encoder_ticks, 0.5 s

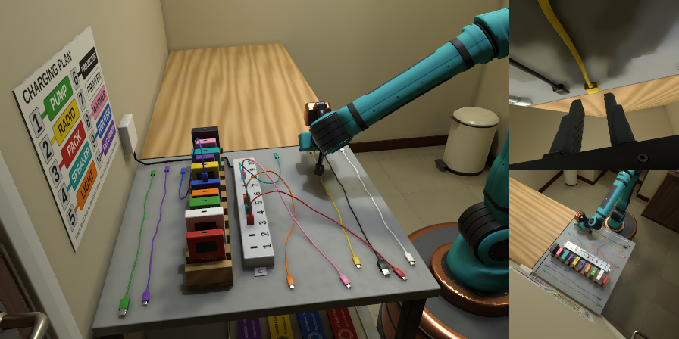R joints 7 -6 130 -61 66 116, 520 -237 832, -2 -80 -59, 100 -2 0, 25. Base. Camera 774 774 1399, -6 -85 -53, -99 10 -4
2129,1982,3525,1355,2802,3364,25,0,0,2048

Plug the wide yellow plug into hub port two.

2141,1996,3537,1340,2783,3384,25,0,0,2048
